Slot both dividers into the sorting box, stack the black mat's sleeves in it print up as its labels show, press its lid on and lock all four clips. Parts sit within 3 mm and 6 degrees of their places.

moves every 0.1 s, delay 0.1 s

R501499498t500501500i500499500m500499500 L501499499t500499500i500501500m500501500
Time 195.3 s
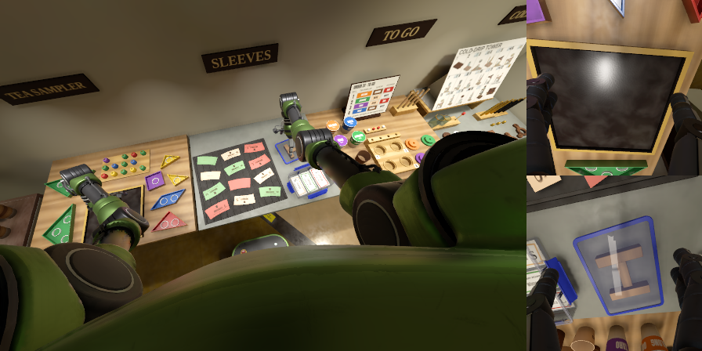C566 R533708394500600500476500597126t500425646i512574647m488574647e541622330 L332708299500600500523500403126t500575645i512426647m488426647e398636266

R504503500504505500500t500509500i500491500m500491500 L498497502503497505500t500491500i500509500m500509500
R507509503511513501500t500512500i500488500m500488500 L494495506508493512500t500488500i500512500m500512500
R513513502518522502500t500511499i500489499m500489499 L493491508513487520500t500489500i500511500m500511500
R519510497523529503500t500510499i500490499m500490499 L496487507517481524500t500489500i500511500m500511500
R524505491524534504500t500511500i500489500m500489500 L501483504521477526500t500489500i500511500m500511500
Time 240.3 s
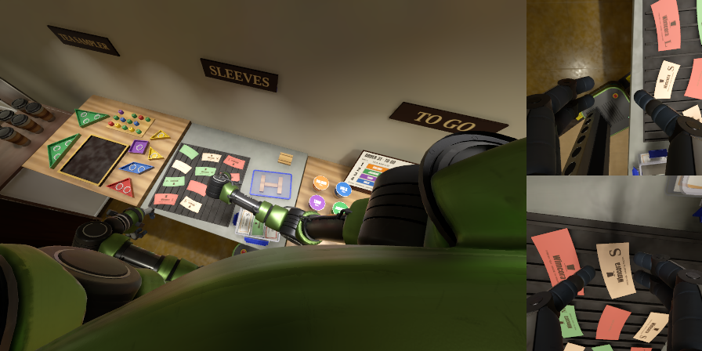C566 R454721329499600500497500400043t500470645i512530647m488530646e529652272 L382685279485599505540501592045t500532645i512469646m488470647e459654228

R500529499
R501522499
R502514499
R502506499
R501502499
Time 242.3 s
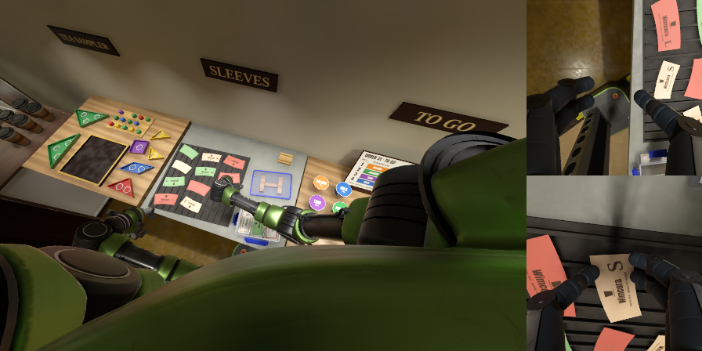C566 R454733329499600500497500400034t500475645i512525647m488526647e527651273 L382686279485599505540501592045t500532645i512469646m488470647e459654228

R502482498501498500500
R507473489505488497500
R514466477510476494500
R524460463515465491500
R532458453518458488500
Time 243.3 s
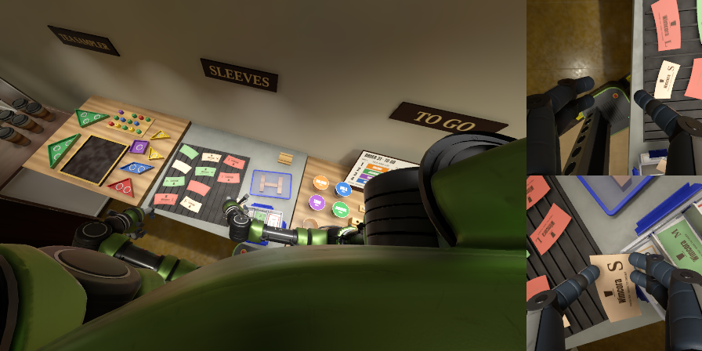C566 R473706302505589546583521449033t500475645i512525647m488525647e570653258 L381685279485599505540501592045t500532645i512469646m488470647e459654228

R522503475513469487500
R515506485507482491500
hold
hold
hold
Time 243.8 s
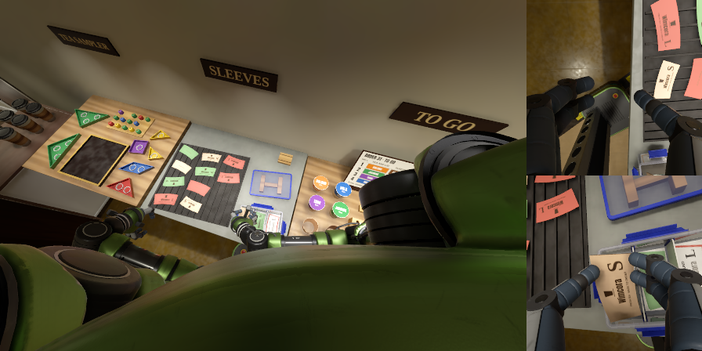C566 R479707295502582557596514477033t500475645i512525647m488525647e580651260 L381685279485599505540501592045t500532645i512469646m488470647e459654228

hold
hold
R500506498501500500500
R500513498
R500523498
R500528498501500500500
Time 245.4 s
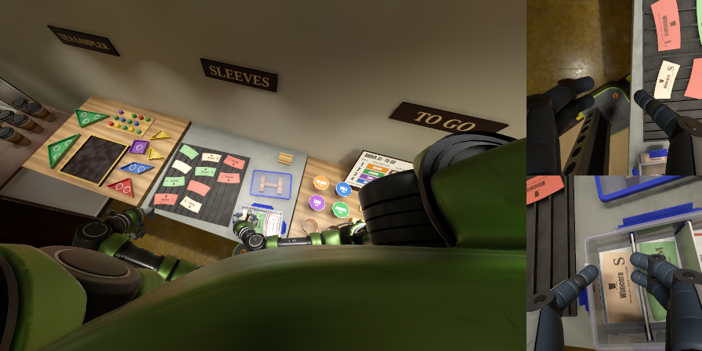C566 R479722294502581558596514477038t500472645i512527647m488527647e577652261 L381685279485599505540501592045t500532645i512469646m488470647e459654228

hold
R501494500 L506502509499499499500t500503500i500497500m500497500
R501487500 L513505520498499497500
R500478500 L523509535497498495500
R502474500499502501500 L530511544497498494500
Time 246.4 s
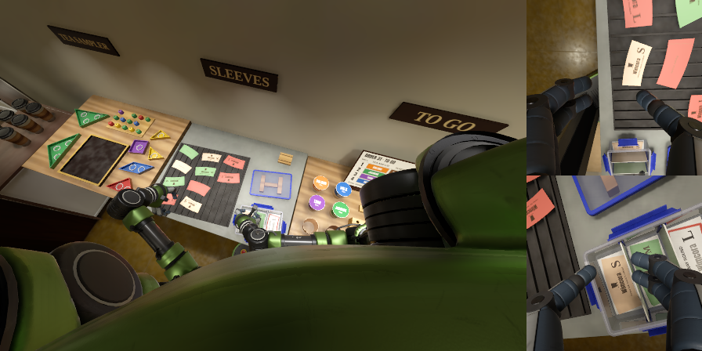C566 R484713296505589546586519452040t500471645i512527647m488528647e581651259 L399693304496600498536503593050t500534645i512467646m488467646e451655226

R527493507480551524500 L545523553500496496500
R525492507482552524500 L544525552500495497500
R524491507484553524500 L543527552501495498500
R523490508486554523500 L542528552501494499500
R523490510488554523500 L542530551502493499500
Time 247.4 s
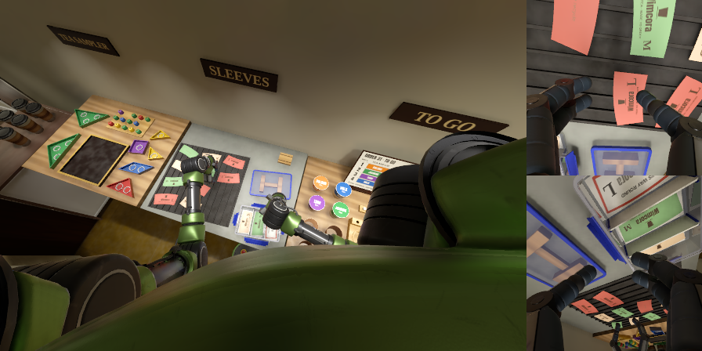C566 R507706305468593517430489429040t500471645i512527647m488528647e586646237 L436718350500600498519502598050t500534645i512467646m488467646e442654249

R530492518498558518500 L506505506502499500500
R532493518499558517500
R533493519500558516500 L500499499
R533493520501558515500
R534493522501558515500
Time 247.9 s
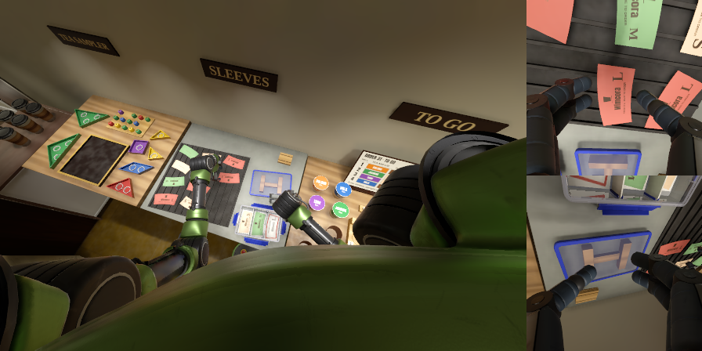C566 R519703313469586541406465501040t500471645i512527647m488528647e581645229 L439720353500600500518500598050t500534645i512467646m488467646e442654250

R534493523502559514500
R535492524503559514500
R535491525504558515500
R536490526505558515500
R537488527505558516500
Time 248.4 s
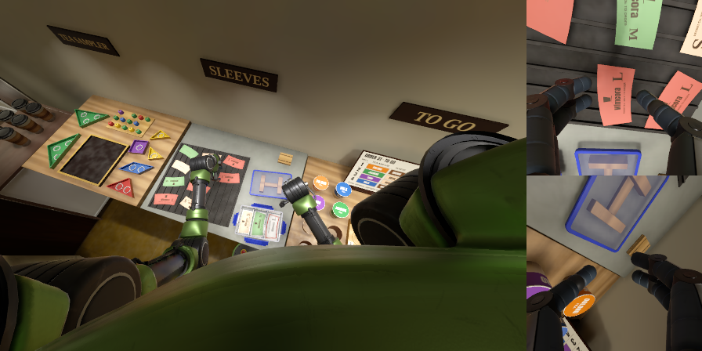C566 R537699326500579561459444572040t500471645i512527647m488528647e565648227 L439720353500600500518500598050t500534645i512467646m488467646e442654250

R538487528506558516500
R540485528506557518500
R542484526506557518500
R545483522506557519500
R547483516506557520500
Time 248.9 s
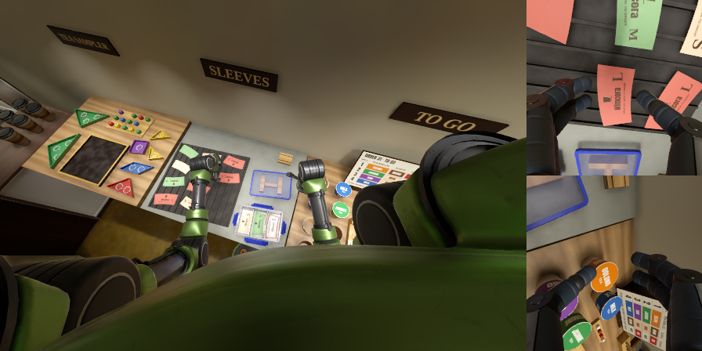C566 R553693337529579554536438570040t500471645i512527647m488528647e554652235 L439720353500600500518500598050t500534645i512467646m488467646e442654250

R548486506505556522500
R548489496504556523500
R544492485503555524500
R539494478502554525500
R532495474502551527500
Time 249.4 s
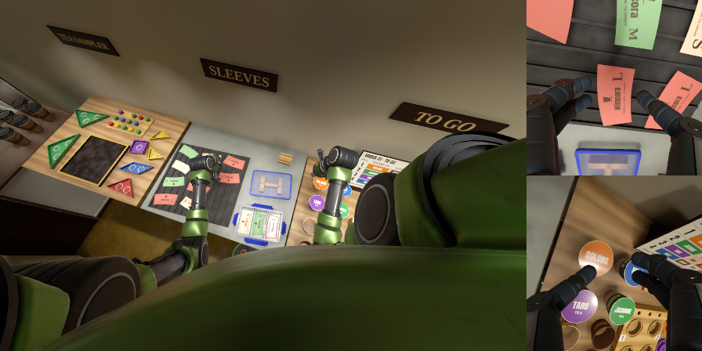C566 R574688339537589528591459507040t500471645i512527647m488528647e547654245 L439720353500600500518500598050t500534645i512467646m488467646e442654250

R526495473502548527500
R519494476502541523500
R513494481502532518500
R507496489501519511500
hold
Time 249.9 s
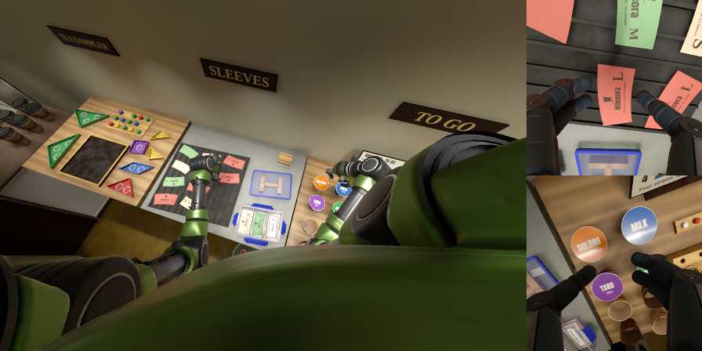C566 R585686328512599511580497440040t500471645i512527647m488528647e540654247 L439720353500600500518500598050t500534645i512467646m488467646e442654250

R500499498500502501500
hold
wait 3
R500500498 L499499499
R499500498
hold
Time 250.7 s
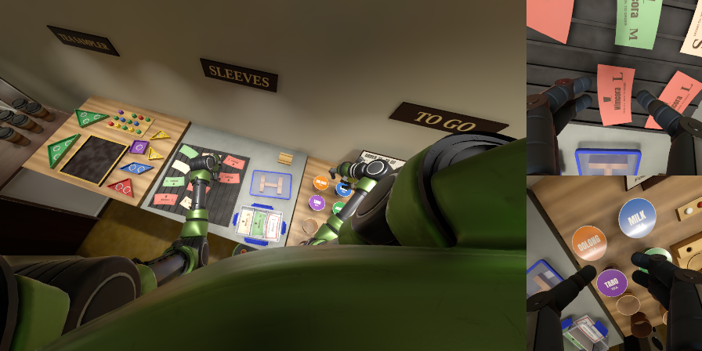C566 R586686328510599511578499437040t500471645i512527647m488528647e540654247 L439720353500600500518500598050t500534645i512467646m488467646e442654250

hold
hold
L500511499
L501522499
L501529499
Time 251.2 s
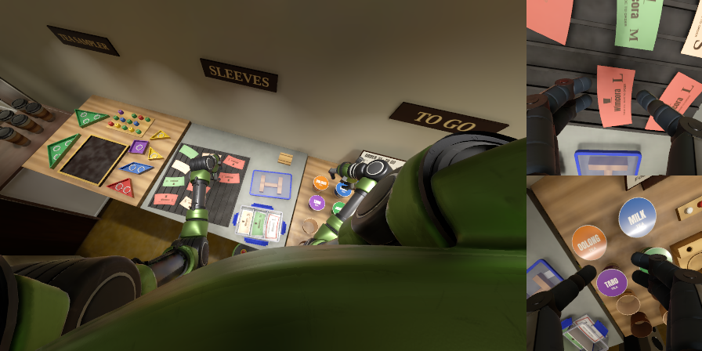C566 R585686327510599511578499437040t500471645i512527647m488528647e540654247 L439722353500600500518500598050t500534645i512467646m488467646e442654250

R500499499 L500528499
L500522499
L499515498
L500507498
hold
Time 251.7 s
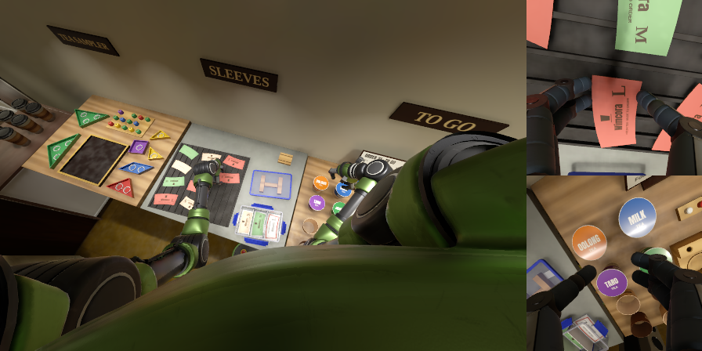C566 R586686327510599511578499437040t500471645i512527647m488528647e540654247 L439732353500600500518500598050t500534645i512467646m488467646e442654252

hold
Lt500496500i500504500m500504500
Lt500492500i500507500m500507500
Lt500496500i500503500m500503500
Lt500496499i500504499m500504499
Lt500496499
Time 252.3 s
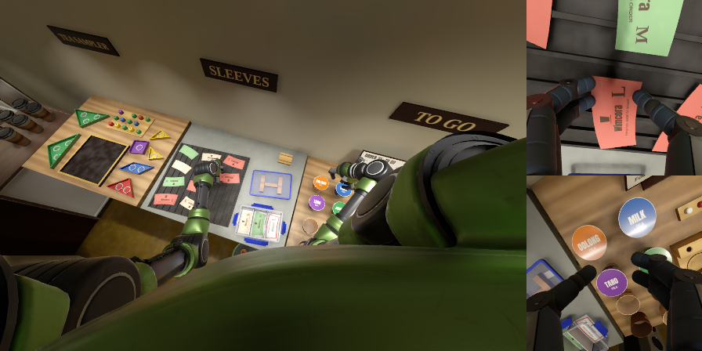C566 R586686327510599511578499437040t500471645i512527647m488528647e540654247 L439733353500600500518500598041t500530645i512471646m488471646e442654252

hold
Li500502500
Lm500503500
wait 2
L500497499
L500493499
L500488499
L502483498500501501500
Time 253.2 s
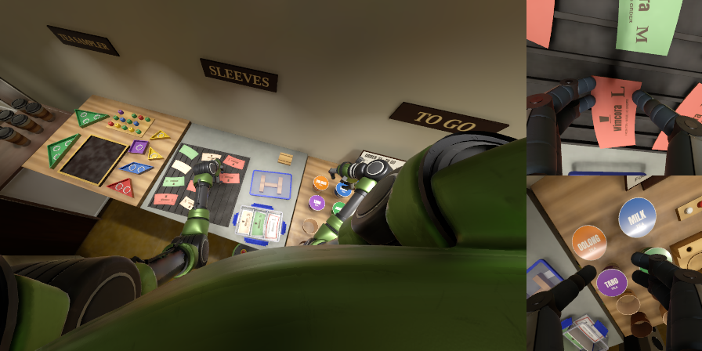C566 R586686327510599511578499437040t500471645i512527647m488528647e540654247 L439731353500600500518500598041t500529645i512471646m488471647e442654252

L514479490501507502500
L529477479503514504500
L544474467504521505500
L553471459505526506500
L557469455505528506500
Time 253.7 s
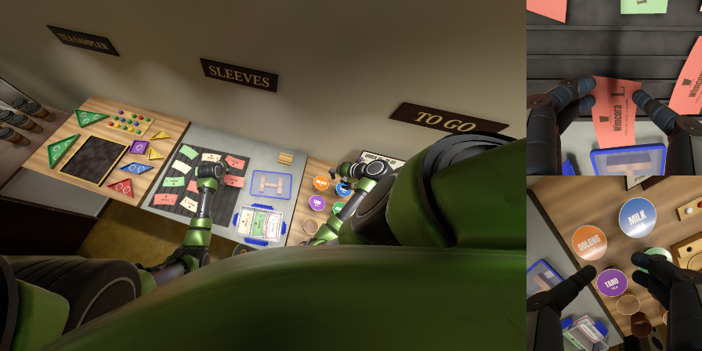C566 R586686327510599511578499437040t500471645i512527647m488528647e540654247 L452720343494600505540498592041t500529645i512471646m488471647e444655238

L558471453505530506500
L559475451504532506500
L559480449504534506500
L559484447505536507500
L559486446507538508500
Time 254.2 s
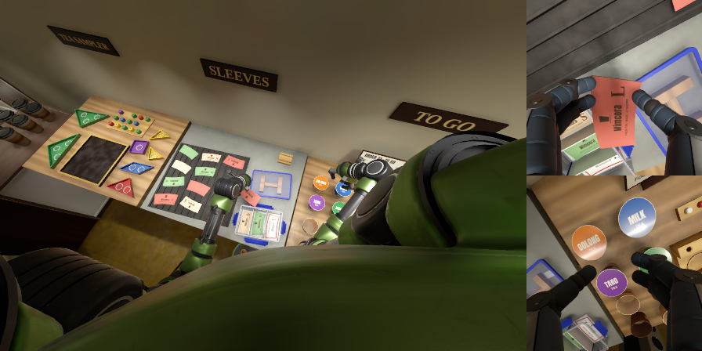C566 R585686328510599511578499437040t500471645i512527647m488528647e540654247 L476710325489598515575498566041t500529645i512471646m488471647e440655224

L559488447509541508500
L560489447511543508500
L559493448513544509500
L555496450515544509500
L544501457514538508500
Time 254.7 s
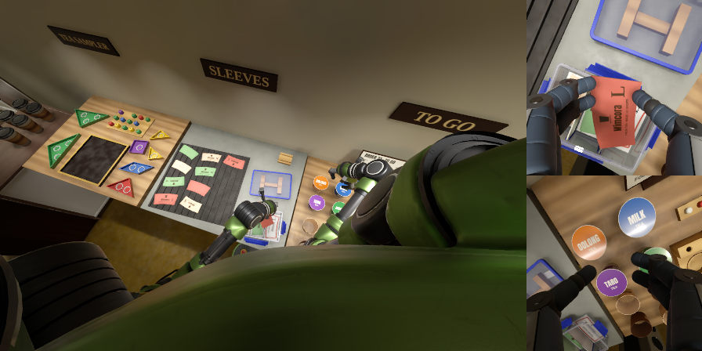C566 R585686328510599511578499437040t500471645i512527647m488528647e540654247 L504705300493591541600507502041t500529645i512471646m488471647e427653219

L531505464510530506500
L517505477506518504500
L508503489
hold
hold
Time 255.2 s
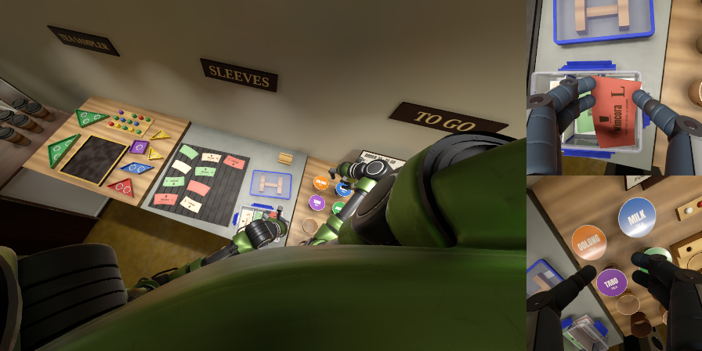C566 R585686328510599511578499437040t500471645i512527647m488528647e540654247 L513706291500586551596515476041t500529645i512471646m488471647e423652221

hold
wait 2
L500507499500500499500
L500515498
L500524498
L500529499
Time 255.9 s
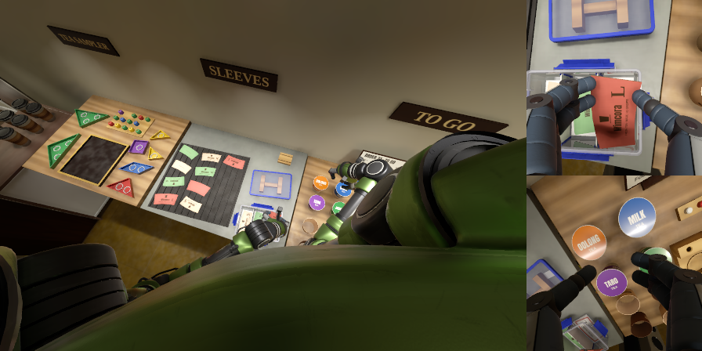C566 R585686328510599511578499437040t500471645i512527647m488528647e540654247 L513710291501586551596514476041t500529645i512471646m488471647e423652221

L500529499
L500525499
L500519499
L500513499
L499507499t500498500i500501500m500501500
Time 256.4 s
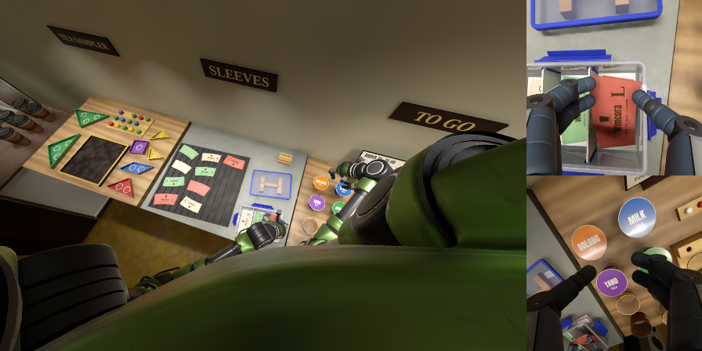C566 R585686328510599511578499437040t500471645i512527647m488528647e540654247 L513721291501586551596514476041t500529645i512471646m488471647e424653222

L499503499t500501500i500499500m500499500
Lt500504500i500497500m500497500
hold
hold
hold
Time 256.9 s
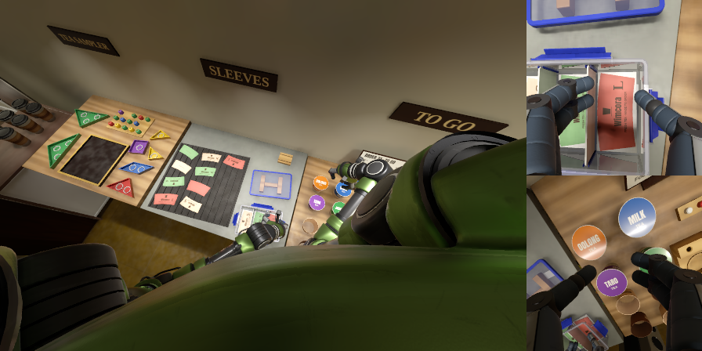C566 R585686328510599511578499437040t500471645i512527647m488528647e540654247 L513722291501586551596514476047t500533645i512469647m488469647e424653222

hold
hold
Rt500504500i500496500m500496500 L500494499
R498500499m500495500 L500487499
R487503501497495500500t500504500 L500478499
R473506503493490499500t500503499i500496499 L497473500499499500500
